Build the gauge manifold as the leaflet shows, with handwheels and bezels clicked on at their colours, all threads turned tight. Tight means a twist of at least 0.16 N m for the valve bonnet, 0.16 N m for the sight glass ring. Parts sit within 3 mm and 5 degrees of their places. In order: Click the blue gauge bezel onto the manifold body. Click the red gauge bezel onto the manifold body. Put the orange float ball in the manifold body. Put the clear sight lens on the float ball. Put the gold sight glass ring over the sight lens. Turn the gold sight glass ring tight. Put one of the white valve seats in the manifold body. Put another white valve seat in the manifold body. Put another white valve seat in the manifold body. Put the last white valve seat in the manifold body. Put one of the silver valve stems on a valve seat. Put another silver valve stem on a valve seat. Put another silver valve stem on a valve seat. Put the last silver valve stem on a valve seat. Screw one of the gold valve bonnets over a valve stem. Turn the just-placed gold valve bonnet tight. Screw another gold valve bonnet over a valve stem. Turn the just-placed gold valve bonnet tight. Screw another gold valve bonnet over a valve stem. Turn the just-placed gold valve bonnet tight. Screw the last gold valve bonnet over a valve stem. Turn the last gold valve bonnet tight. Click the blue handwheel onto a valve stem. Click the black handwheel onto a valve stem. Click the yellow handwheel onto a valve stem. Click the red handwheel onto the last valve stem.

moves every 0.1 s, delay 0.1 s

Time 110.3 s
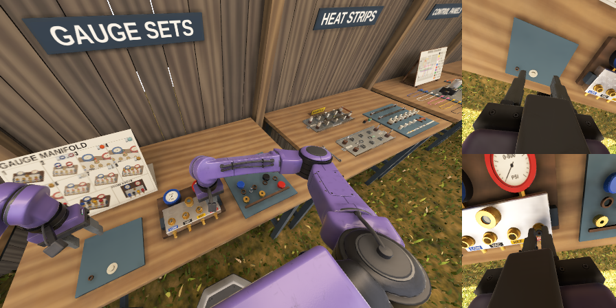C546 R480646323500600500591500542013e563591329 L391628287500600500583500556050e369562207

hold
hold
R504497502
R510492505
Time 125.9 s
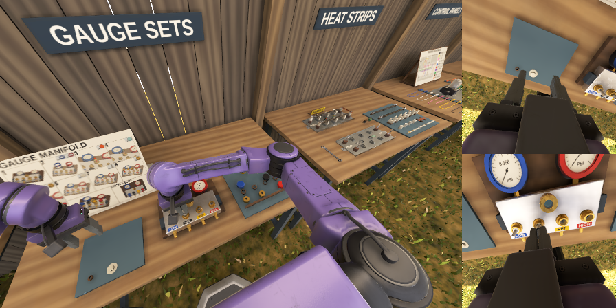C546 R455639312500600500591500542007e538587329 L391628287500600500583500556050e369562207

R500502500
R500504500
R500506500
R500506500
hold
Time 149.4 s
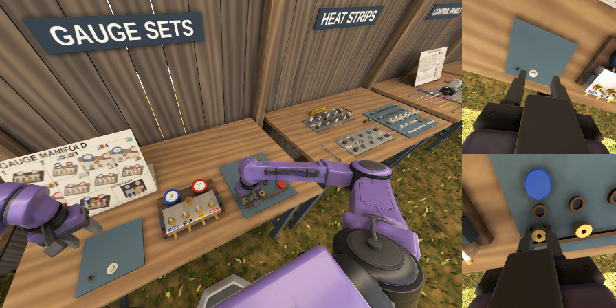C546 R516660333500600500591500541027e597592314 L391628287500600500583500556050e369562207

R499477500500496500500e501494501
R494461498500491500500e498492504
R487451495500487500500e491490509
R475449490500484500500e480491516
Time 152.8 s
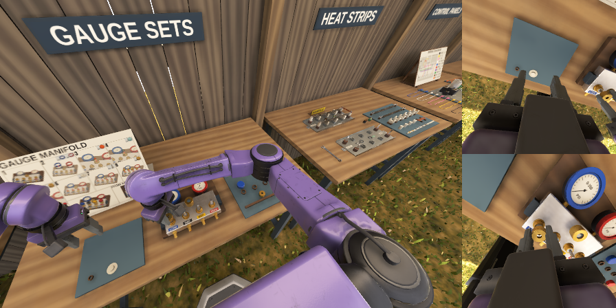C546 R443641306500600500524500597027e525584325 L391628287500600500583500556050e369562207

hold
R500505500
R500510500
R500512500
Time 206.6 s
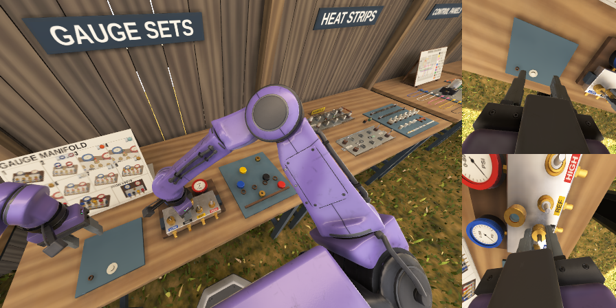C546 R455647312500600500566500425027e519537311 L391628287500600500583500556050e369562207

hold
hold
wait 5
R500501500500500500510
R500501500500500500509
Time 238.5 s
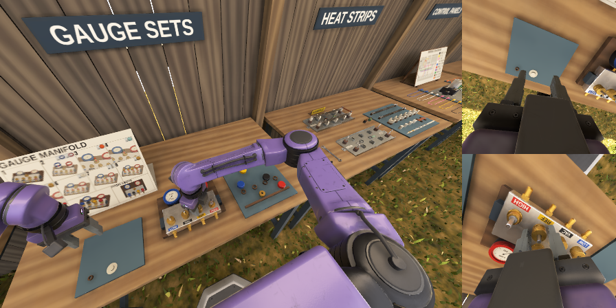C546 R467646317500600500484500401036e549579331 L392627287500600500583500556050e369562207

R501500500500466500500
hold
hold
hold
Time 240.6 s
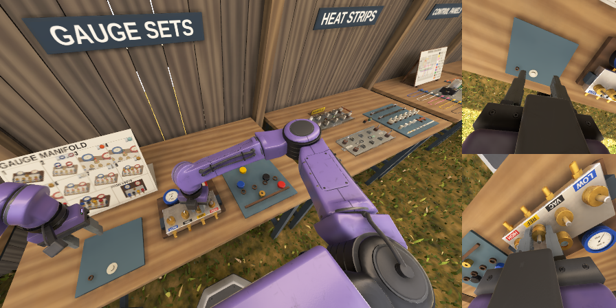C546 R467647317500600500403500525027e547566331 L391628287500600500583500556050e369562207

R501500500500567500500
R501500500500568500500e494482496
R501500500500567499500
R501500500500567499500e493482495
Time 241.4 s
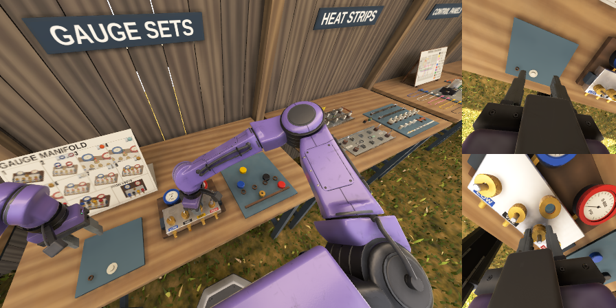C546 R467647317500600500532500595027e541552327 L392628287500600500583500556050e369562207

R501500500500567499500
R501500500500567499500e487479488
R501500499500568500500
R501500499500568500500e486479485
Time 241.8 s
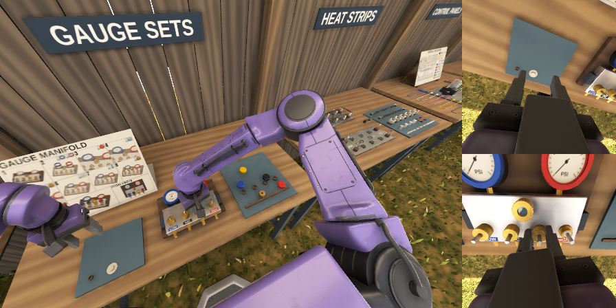C546 R467647318500600500591500542027e537544323 L392628287500600500583500556050e369562207

R501500499500567500500
R500500499500567500500e483479481
R500500499500567500500
R500500500500564500500e482482480
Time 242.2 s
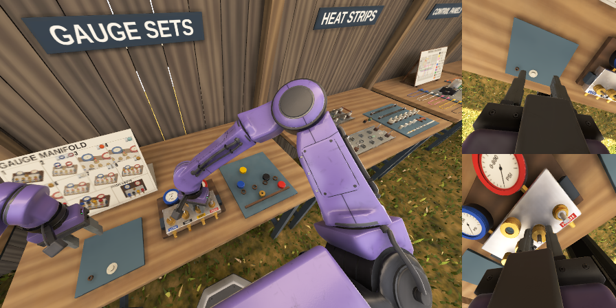C546 R467647317500600500593500462027e531536316 L392627287500600500583500556050e369562207

R500500500500545500500
hold
hold
hold
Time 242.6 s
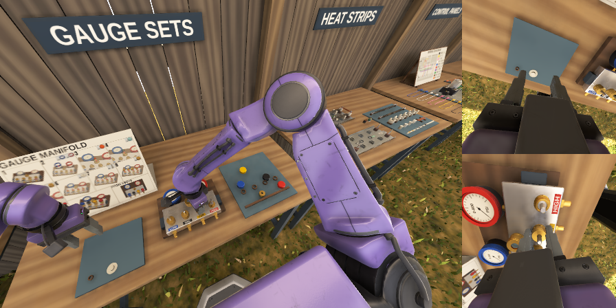C546 R468647318500600500563500423027e527533312 L392628287500600500583500556050e369562207

R500500500500500500500
R500500500500500500510
R500500500500500500509
hold
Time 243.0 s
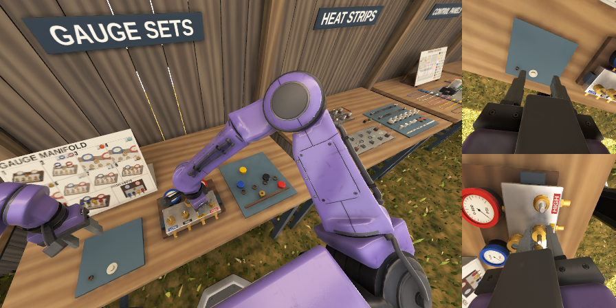C546 R467647317500600500563500422037e527533312 L391628287500600500583500556050e369562207

hold
R500500500500496500500
R500500499500477500500
R500500499500455500500e513514516
R500500500500439500500
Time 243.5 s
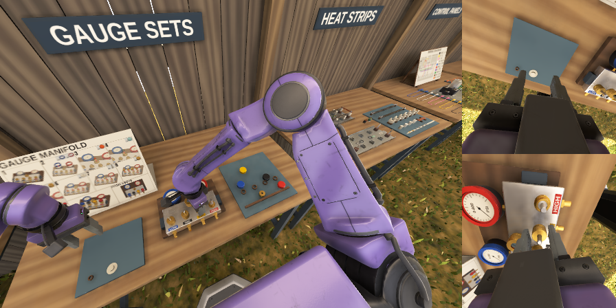C546 R467647317500600500574500432036e529535314 L392628287500600500583500556050e369562207

R501500501500434500500e519523522
R501500501500433500500
R501500500500433500500e517525519
R500500500500433500500
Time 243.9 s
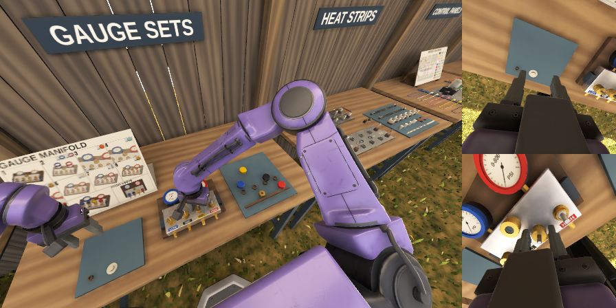C546 R467647317500600500600500505036e535542321 L391627287500600500583500556050e368562207

R500500500500433500500e515524515
R500500500500433500500
R500500500500433500500e512525512
R500500500500433500500
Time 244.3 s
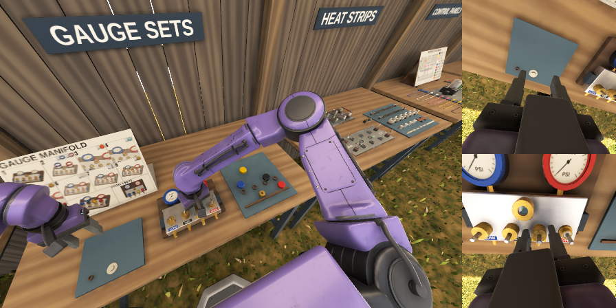C546 R467647317500600500565500576036e540550326 L391628287500600500583500556050e369562207

R500501500500433500500e512524510
R500501500500433500500
R500501500500433500500e509523507
R500500500500433500500
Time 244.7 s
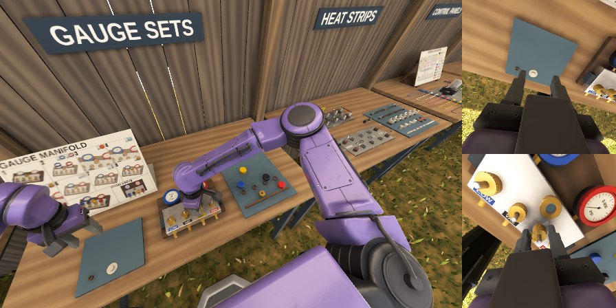C546 R467647317500600500489500599036e543558329 L391628287500600500583500556050e369562207

R501500500500433500500e507522505
R501500500500433500500
R500500500500433500500e507521504
R500500500500433501500
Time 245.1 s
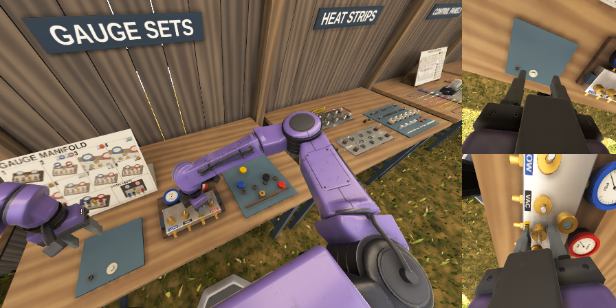C546 R468647317500600500420500560036e546565331 L391627287500600500583500556050e369562207

R500500500500433500500e507521503
R500500500500433500500
R500500499500433500500e503518501
R500500500500433500500
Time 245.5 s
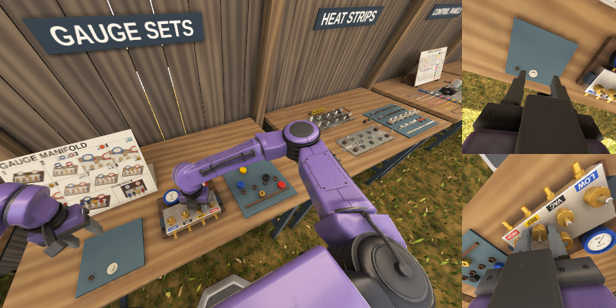C546 R467648317500600500401500483036e548572331 L391628287500600500583500556050e368562207

R500500499500433501500e505519500 Le500504500
R500499500500433501500
R501500500500433500500e505518500
R501501500500432500500
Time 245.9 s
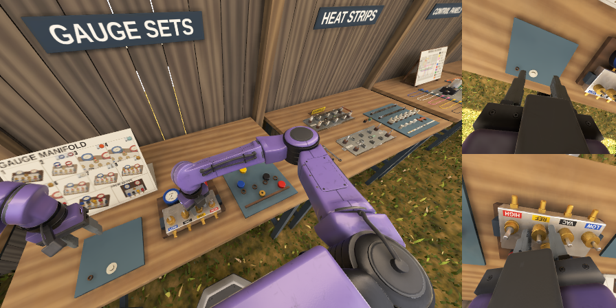C546 R467646317500600500445500417036e549577331 L391627287500600500583500556050e369562207

R500500500500436500500e503517499
R500500500500455500500
R500500500
R500500500500494500500
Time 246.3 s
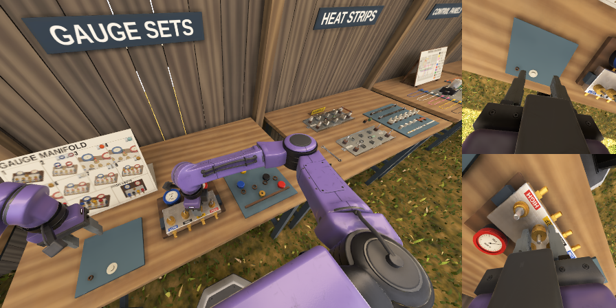C546 R468647317500600500510500401036e550582331 L391628287500600500583500556050e369562207

hold
hold
R500500500500500500464
hold
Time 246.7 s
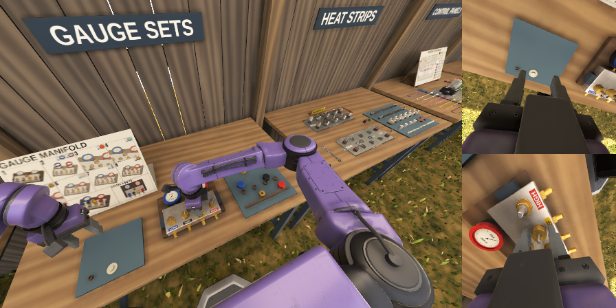C546 R467647317500600500512500401034e550582331 L391628287500600500583500556050e368562207

hold
hold
R500500500500504500500
R500500500500522500500
R500500500500543500500e500490501
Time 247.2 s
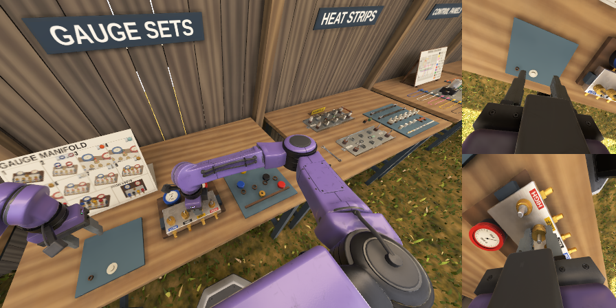C546 R467647317500600500510500400027e550582331 L391628287500600500583500556050e368562207

R500500500500559500500
R500500500500564500500e499486501
R500500500500565500500e497485500 Le500499499
R500500500500565500500
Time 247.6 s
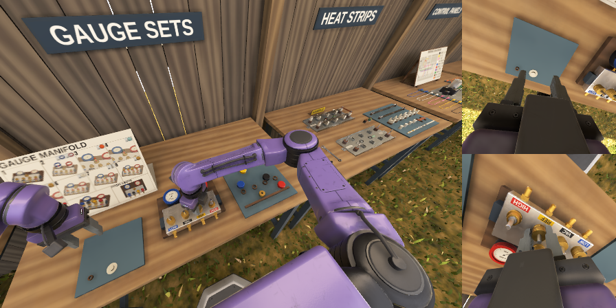C546 R467646317500600500445500416027e549576332 L391627287500600500583500556050e368562207

R500500500500566500500e497485500
R500500500500566500500 Le500498500
R500500500500566500500
R500500500500565499500
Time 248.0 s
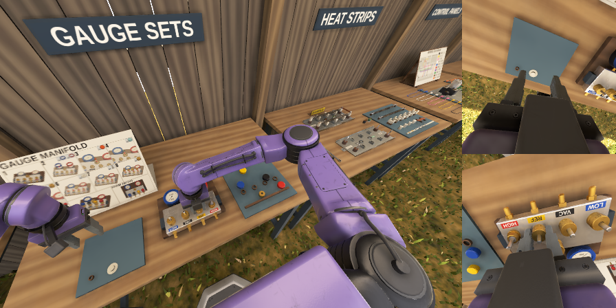C546 R467648317500600500402500481027e548572331 L391628287500600500583500556050e368562207

R500500500500565499500e495480498
R500500500500565500500
R500500500500565500500e494482497
R500500500500565500500
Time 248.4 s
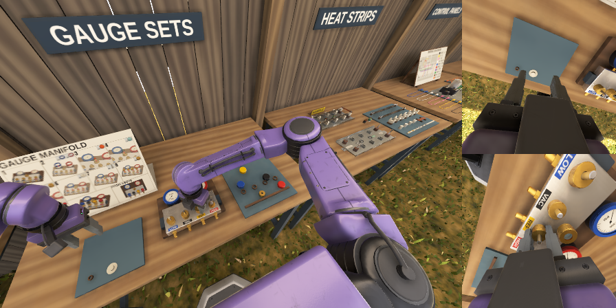C546 R467647317500600500417500556027e546564331 L391627287500600500583500556050e368562207

R500500500500566499500e493481496
R500500500500566499500
R500500500500565500500e493483495
R500500500500565500500
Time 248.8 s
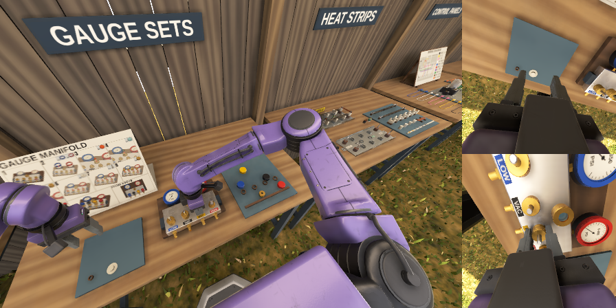C546 R467647317500600500483500598027e543558329 L391628287500600500583500556050e368562207

R500500500500565500500e492481493
R500500500500565500500
R500500500500565500500e490480491
R500500500500565500500
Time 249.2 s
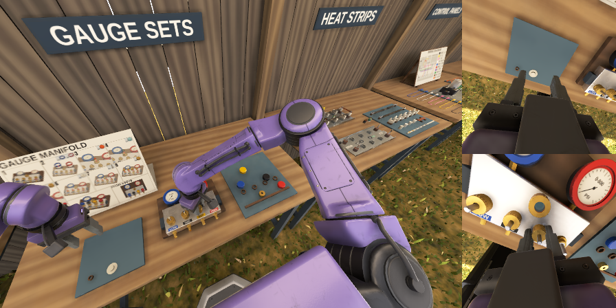C546 R467647317500600500557500582027e539550326 L391628287500600500583500556050e368562207

R500500500500566500500e488479488
R500500500500565500500
R500500500500565500500e486478485
R500500500500563500500
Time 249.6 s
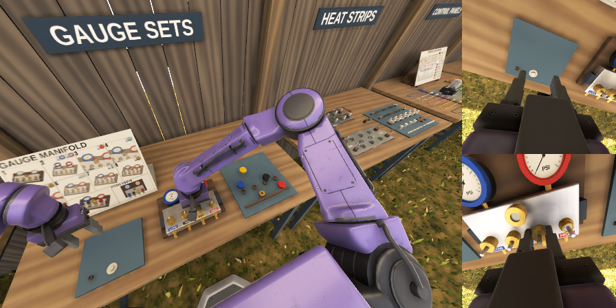C546 R467647317500600500599500516027e535542321 L391627287500600500583500556050e368562207

R500500500500551500500e488484487
R500500500500537500500
R500500500500527500500
R500500500500524500500
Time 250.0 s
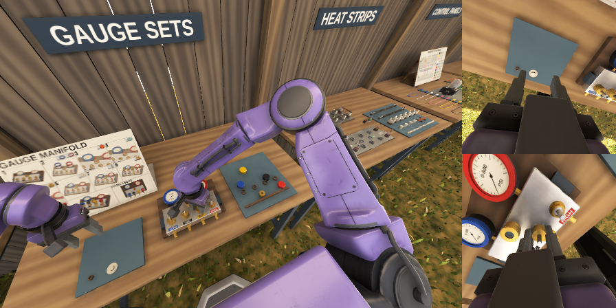C546 R467647317500600500591500460027e531537317 L391628287500600500583500556050e369562207

R500500500500523500500e494493493
R500500500500523500500
R500500500500523500500
R500500500500521500500
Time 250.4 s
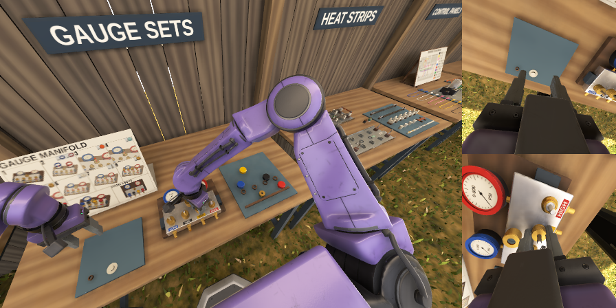C546 R467647317500600500577500436027e529535315 L391628287500600500583500556050e369562207

R500500500500515500500
hold
hold
hold
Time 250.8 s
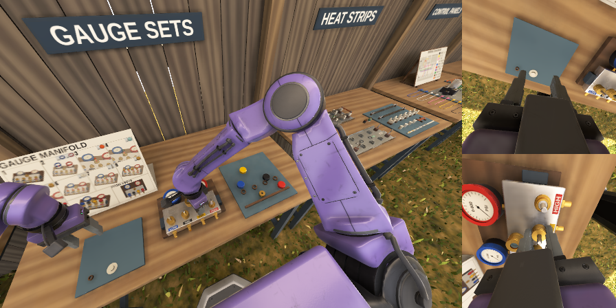C546 R467647317500600500566500425027e528534313 L392628287500600500583500556050e369562207

R501500500500501500512
hold
hold
hold
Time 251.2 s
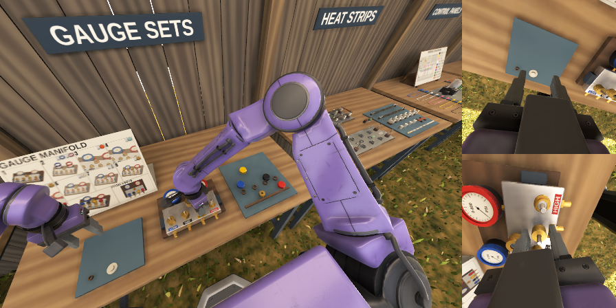C546 R468647317500600500565500424039e527534313 L391628287500600500583500556050e369562207

R500498500e502501501
R500488500e507496500
R501475500500499500500e513490498
R507463503500494500500e524483497
R515458505500488500500e534483499
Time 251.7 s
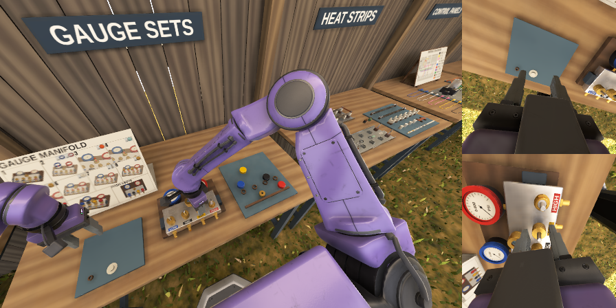C546 R468642317500600500566500425039e532530312 L392628287500600500583500556050e369562207

R528463509500482500500e545487502
R540472513500479500500e552492505
R548483517500477500500e556499506
R551490518500477499500e557503506
